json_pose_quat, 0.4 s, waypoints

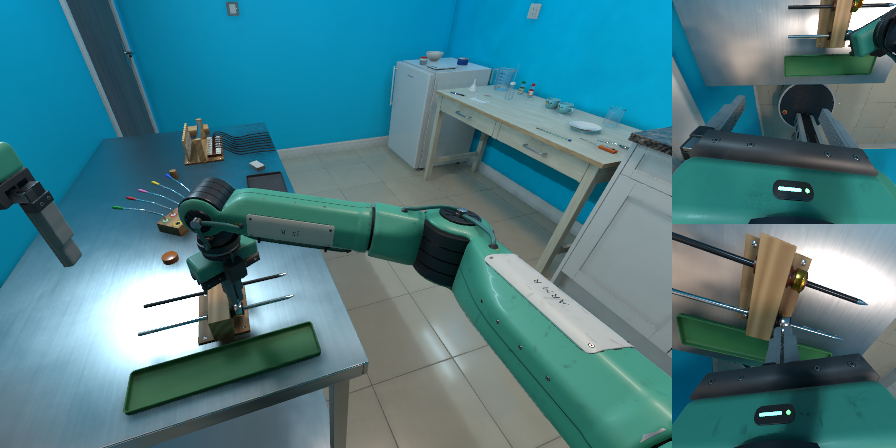R 566 137 82, -1 0 -100, 63 -78 -1, 2. L 431 313 327, 0 0 -100, 0 -100 0, 110. Camera 141 -8 560, 79 -10 -60, -12 -99 0
{"right": {"position": [0.566, 0.137, 0.082], "rotation": [0.002, -0.943, -0.333, 0.002], "gripper": 0.002}, "left": {"position": [0.431, 0.313, 0.327], "rotation": [0.001, 1.000, 0.001, -0.001], "gripper": 0.110}}

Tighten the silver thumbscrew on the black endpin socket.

{"right": {"position": [0.567, 0.137, 0.082], "rotation": [-0.002, -0.997, 0.081, 0.004], "gripper": 0.000}, "left": {"rotation": [0.000, 1.000, 0.001, -0.001]}}
